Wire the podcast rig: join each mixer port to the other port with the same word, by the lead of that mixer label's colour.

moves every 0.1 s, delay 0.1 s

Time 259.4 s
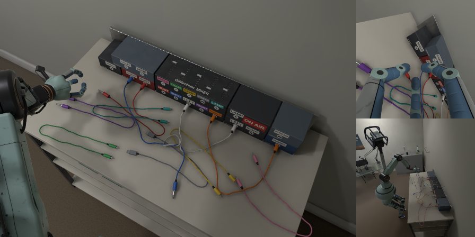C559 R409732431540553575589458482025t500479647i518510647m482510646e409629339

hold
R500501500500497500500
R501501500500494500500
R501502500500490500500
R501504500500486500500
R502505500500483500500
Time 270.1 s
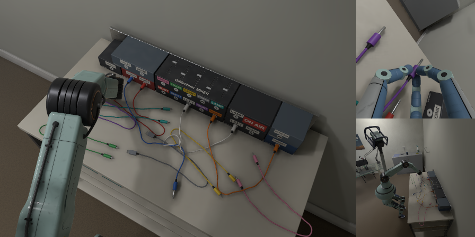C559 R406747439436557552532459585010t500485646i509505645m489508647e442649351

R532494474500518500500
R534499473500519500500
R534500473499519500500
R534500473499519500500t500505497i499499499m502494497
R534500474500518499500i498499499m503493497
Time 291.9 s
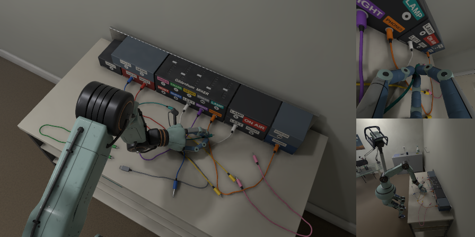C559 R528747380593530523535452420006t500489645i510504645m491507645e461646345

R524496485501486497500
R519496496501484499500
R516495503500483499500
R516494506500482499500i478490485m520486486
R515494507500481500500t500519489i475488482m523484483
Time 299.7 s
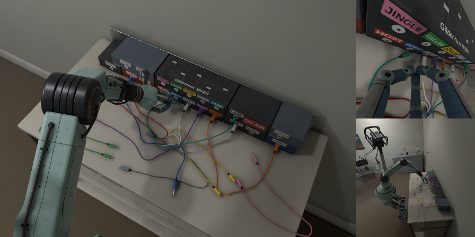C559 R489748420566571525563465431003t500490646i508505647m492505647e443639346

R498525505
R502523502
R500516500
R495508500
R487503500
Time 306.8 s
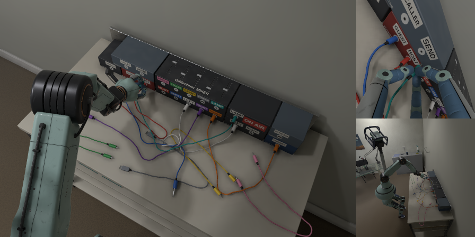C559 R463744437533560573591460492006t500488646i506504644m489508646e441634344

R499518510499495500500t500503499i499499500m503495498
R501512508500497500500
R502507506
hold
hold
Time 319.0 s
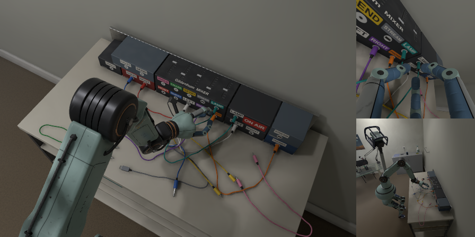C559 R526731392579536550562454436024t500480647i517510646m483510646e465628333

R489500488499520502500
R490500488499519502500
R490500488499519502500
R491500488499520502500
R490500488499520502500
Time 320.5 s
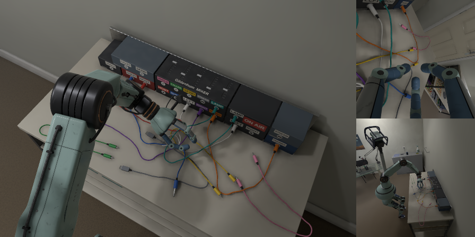C559 R511731368576548456477457413024t500480647i517510646m483510646e451635342

R493504489501519502500
R494506490501519502500
R495509490501519501500
R495511491501519501500
R495513491502519501500
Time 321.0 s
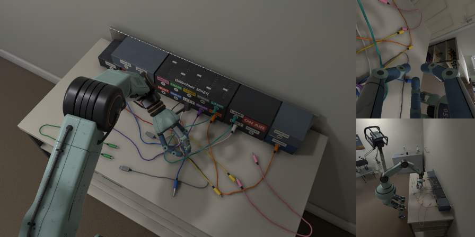C559 R507735362555551434450457425024t500480647i517510646m483510646e455641344

R496512491502519501500
R496512491502519501500
R496513491502519501500
R495512491502519501500
R495512491502519501500
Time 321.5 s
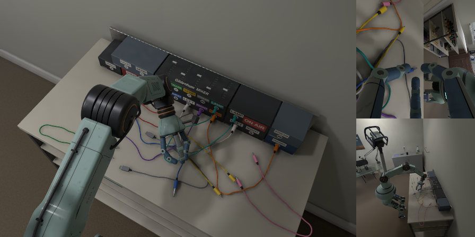C559 R504742357528555421427458446024t500480647i517510646m483510646e462650346

R496514492502517501500
R497516493502514501500
R498515495501510500500
R499512497501505500500
R499508499
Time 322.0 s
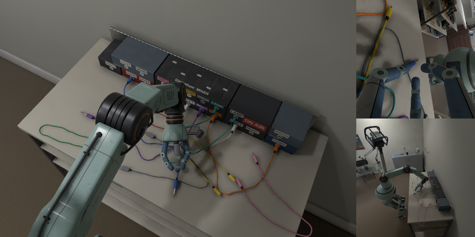C559 R501749353506557418416459465024t500480647i517510646m483510646e469657345

hold
R500500500500500500500
hold
hold
R501502496500501500500
R501504491500503500500
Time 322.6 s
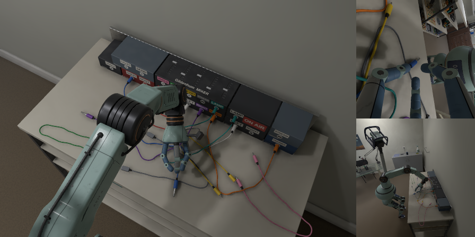C559 R501751353505558418416459466024t500480647i517510646m483510646e469658345

R500508485500505500500
R500511481500507500500
R500514484500505500500
R500514490500503500500
R500511495
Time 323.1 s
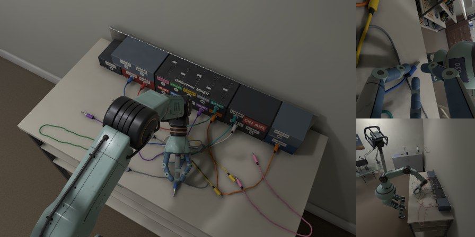C559 R502756345498558418413459473024t500480647i517510646m483510646e473659343

R500508498t500502500i498499500m501499500
R500506499t500505500i496498500m508495500
R499506500
Rt500504500i496497500m504497500
Rt500499500i496497500m500499499
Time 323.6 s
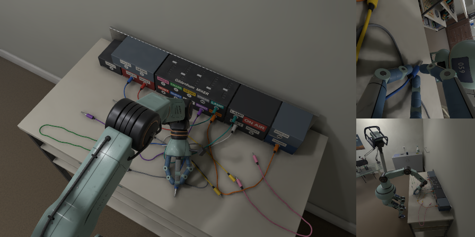C559 R502759344498558418412460474015t500485646i514508647m487509648e474661344

Ri496497500
R498504499t500501500i498499499m505495498
R498503500t500504499i496498497m507494497
R498501500
R498497500
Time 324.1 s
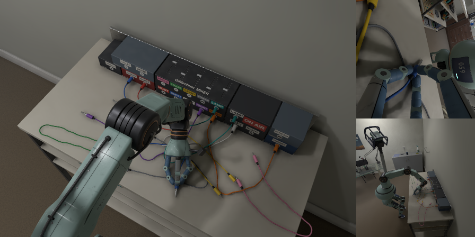C559 R502759344498558418412460474010t500486646i509505645m489509647e474661344

R499493501
R500488501
R500484501
R500485501
R500489501499500500500
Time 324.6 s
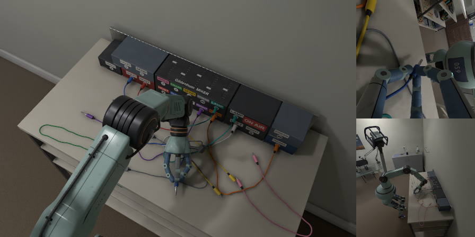C559 R502754345498558418413459474009t500485646i508504644m490509647e473657343

R500493501
hold
hold
hold
R499499501500497500500t500505498i498499499m507493496
R498498504499494499500t500507497i496498498m509492495
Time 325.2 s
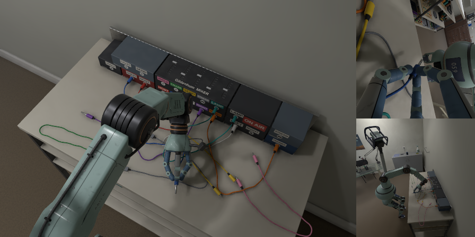C559 R502751345498557418413459474009t500485646i508504644m490509647e473655343

R497496507498490499500
R496495509498486499500
R495495511497483499500
R495494511497482499500
R495494512497482499500
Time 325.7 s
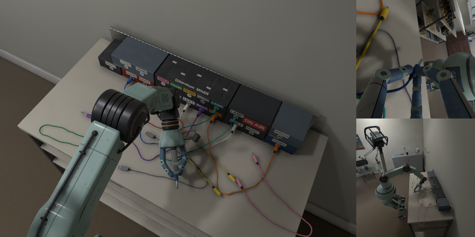C559 R500749349516554417419459457007t500485646i507504644m491509647e466653345

R495494512497481499500
R494494511497481499500
R494494511497482499500
R495494512497482499500m507491495
R495495512498481499500
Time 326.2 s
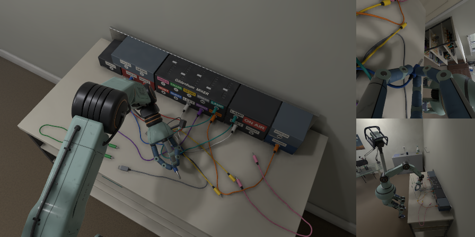C559 R498746355545549425437457435007t500485646i507504644m491509647e456650348

R494497512499482500500
R494498513499482500500
R495499513500481500500
R495499513500481500500
R494499513500482500500
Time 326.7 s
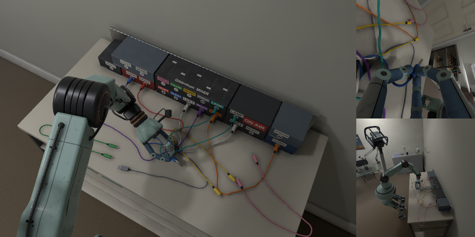C559 R496744362568547444463456418007t500485646i507504644m491509647e447644348

R494499513500482500500
R495499513500481500500
R495499513500481500500
R495499513501481500500
R495499513501482500500
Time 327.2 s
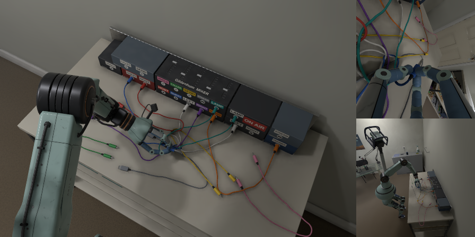C559 R493743370584547471494456411007t500485646i507504644m491509647e441639347

R495499513500482500500
R496500513500481500500i498498499m507490495
R496501514500481501500t500506497i499499499m505491495
R497501514500482501500t500505498i501500500m504492496
R497501514500482500500
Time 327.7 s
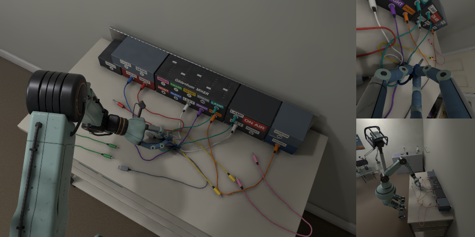C559 R490743378588547502525456414008t500485646i507504644m490508647e438634344

R497501515500481500500
R497501515500481500500i499500500
R497501515500481500500
R498501515500481500500
R498502515500482500500
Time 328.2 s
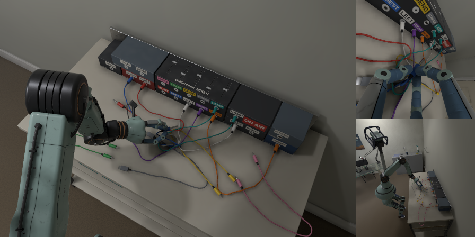C559 R488744387582547532553455428008t500485646i508504644m490508646e440632343

R498502515501482501500t500507497m504491497
R498502515500481501500
R498502515500481500500i498499499m505491496
R499503516500481500500m506490495
R500505518500481500500t500507497m507490495
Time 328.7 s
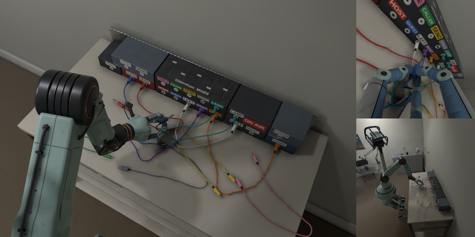C559 R487745396567547558575456450008t500485646i507504644m490508647e446631341

R502507519501481500500t500508496
R504509520501481501500i498499499
R505511521500482501500
R507513521500486500500
R509515520500491500500
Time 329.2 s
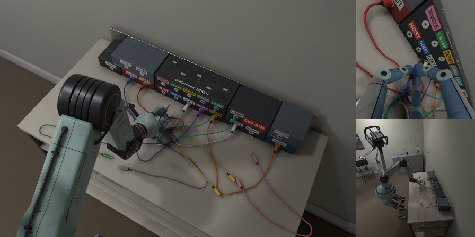C559 R487749407543547577587456478007t500486646i507504644m490508647e456636341

R510514519500497500500
R510511517500501500500
R508508512500502500500
R505504507
hold
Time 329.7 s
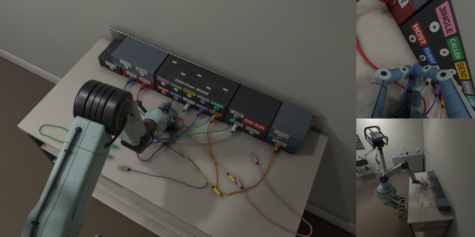C559 R492756417539547579588455484007t500486646i507504644m490509647e460644344

Rt500507497i496498498m509492494
hold
hold
R502499502
R504499503500501500500t500504499i499500500m505493497
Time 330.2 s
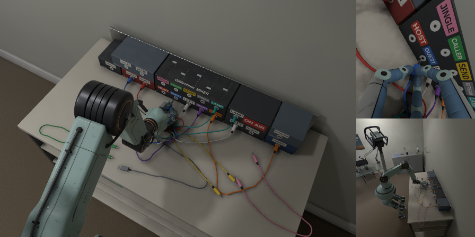C559 R492756418539547579588455483007t500486646i507503644m491509646e460644344

R505499504
R504500506501502500500t500505498
R502502507503504499500
R500504507504506498500i498499499m506492496
R500505505503505498500i497499498m506492495
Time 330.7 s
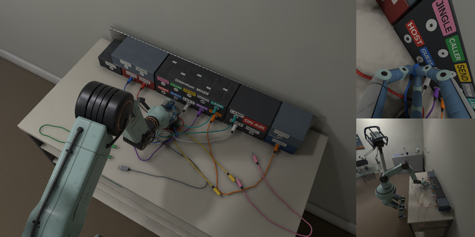C559 R494756420542545579587455479008t500486646i507504644m491510647e460646345

R501504502502502499500t500506497m507492495
R502502501501501499500t500507497i496498498m508491495
Rm508491495
hold
R501501501
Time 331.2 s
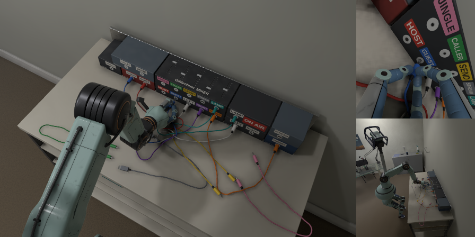C559 R494757421547542578585454474007t500486646i507503643m492509646e458649347

hold
R501502501499499501500t500505498i498500499m505493496
R501502501498498502500t500501500i503503502m499497499
R501502501498498502500t500498500i507505503m495499500
R501503501498498502500t500497500i507505503m494499500
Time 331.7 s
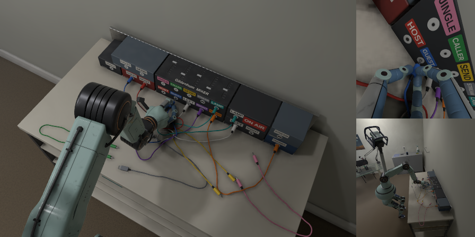C559 R494757421545543578586455475008t500485646i508504644m491510646e459649346

Ri506504502m494499500
Ri504502501m495499500
Rm496499501
Rt500504500i496498500m502497500
Rm504498500
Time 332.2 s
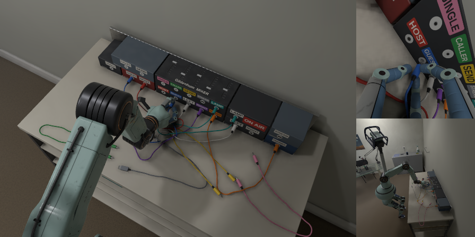C559 R495758421543545578587456478019t500483646i516509647m485509646e460648346

Rt500504500i495497500m505498500
Rt500504500i500500499m502499500
Rt500501500i498499499
Rt500504498i492496496m506497497
Rt500507496i488493494m510494494
Rt500506497i489493495m510495495
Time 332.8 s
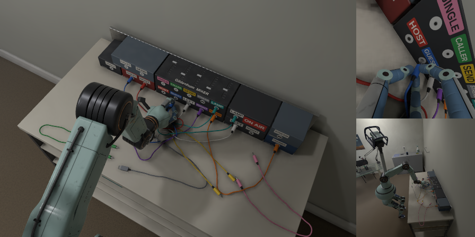C559 R495758421543545578587456478012t500487646i513508647m488507647e460648346

hold
hold
R499499500t500511494i483490490m516491491
R499498501t500519489i474485482m525486483
Rt500522486i470483477m528484478
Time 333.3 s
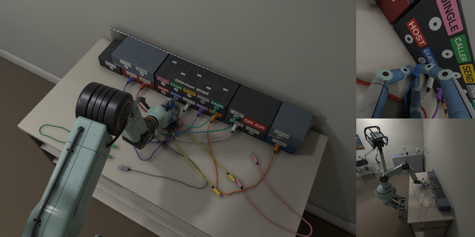C559 R494758421543545578587456478010t500488646i512507647m489507646e460648346

R500499502t500523485i469482475m530483476
R501499503t500525483i466480471m532481472
R502500505t500528480i463479466m535480467
R504500508t500529479i462478464m536479465
R506501511
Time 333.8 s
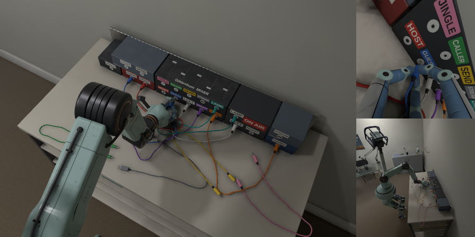C559 R495757422543545578587456478008t500489645i511507646m489506646e459648346

R508501513m537480466
R509501516
R510501517
R510500515
R508500513
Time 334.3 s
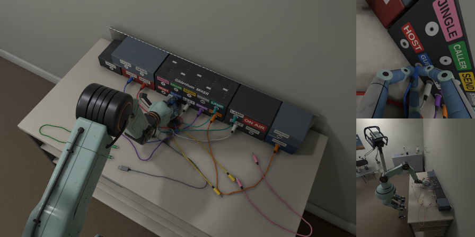C559 R496757426543545578587456478008t500489645i509508645m486504646e460649346

hold
Ri466477466m540482465
hold
hold
R506500508
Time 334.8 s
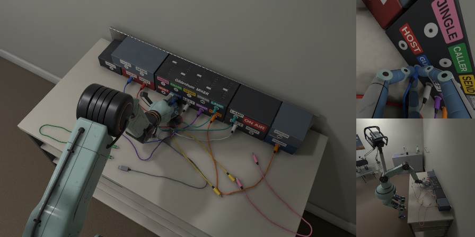C559 R497757427543545578587456478008t500489645i508509645m485503646e460650346

hold
hold
R506501509
R506501511
R507501512
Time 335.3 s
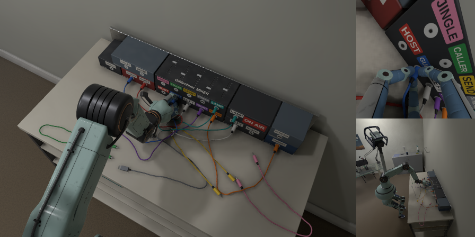C559 R497757427543545578587456478009t500490644i507509645m485502646e460650346

hold
R507501511
hold
R507501511
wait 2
R504501505
R501501501
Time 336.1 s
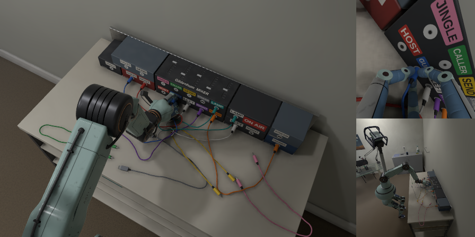C559 R497757428543545578587456478009t500490644i506509644m484501646e460650346

R500500500
R500500500t500527481i468477468m541483465
R500500500t500519488i476482479m534488476
Rt500503497i494493494m515498491
Rt500491502i509501501m500507499
Rt500489502i512503502m497506500
